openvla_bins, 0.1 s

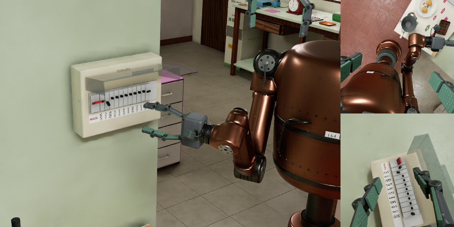R -65 16 1610, -91 -23 34, 8 -91 -41, 73. L 282 -218 1360, -3 92 39, -80 -25 54, 138. Camera 2005, 3 -92 -39

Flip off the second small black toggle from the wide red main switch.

128 128 128 128 128 128 209 128 128 128 128 128 128 255
